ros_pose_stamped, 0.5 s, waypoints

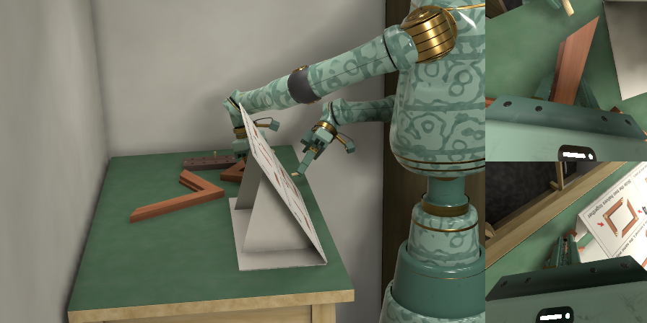R 387 63 40, 35 72 -60, -43 69 58, 6. L 503 78 21, -25 5 -97, 19 98 0, 44. Base. Camera -102 1975 765, 31 -89 -33, -95 -31 -5
right_pose: {position: {x: 0.3874, y: 0.0628, z: 0.0404}, orientation: {x: -0.137, y: 0.885, z: 0.366, w: 0.253}}
right_gripper: {position: 0.0065}
left_pose: {position: {x: 0.5031, y: 0.0777, z: 0.0207}, orientation: {x: -0.097, y: -0.987, z: -0.012, w: 0.130}}
left_gripper: {position: 0.0442}
base: {forward: 0.0000, left: 0.0000, turn_left: 0.000}

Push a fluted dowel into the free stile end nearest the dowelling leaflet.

right_pose: {position: {x: 0.3877, y: 0.0742, z: 0.0267}, orientation: {x: -0.137, y: 0.885, z: 0.366, w: 0.253}}
right_gripper: {position: 0.0000}
left_pose: {position: {x: 0.5032, y: 0.0779, z: 0.0209}, orientation: {x: -0.097, y: -0.987, z: -0.011, w: 0.131}}
left_gripper: {position: 0.0343}
base: {forward: -0.0001, left: -0.0002, turn_left: 0.000}
